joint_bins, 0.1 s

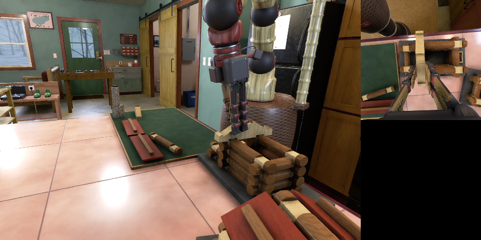R joints -18 23 24 76 9 67 36, 591 229 152, -22 8 -97, 38 93 -1, 23. Torso joints 293. Camera 1075 524 331, -66 -69 -30, -73 68 1

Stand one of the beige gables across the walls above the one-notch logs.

128 128 128 128 128 127 128 0 128
